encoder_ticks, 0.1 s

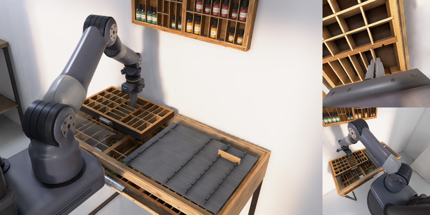R joints -19 67 55 0 57 -71, 622 190 33, 0 0 -100, 100 -1 0, 3. Torso joints 506. Base. Camera -343 -670 780, 70 50 -51, 60 -80 3
1835,2815,2675,2046,2700,1242,3,506,0,0,2048

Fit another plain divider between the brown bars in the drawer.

1835,2828,2672,2046,2691,1242,0,506,0,0,2048
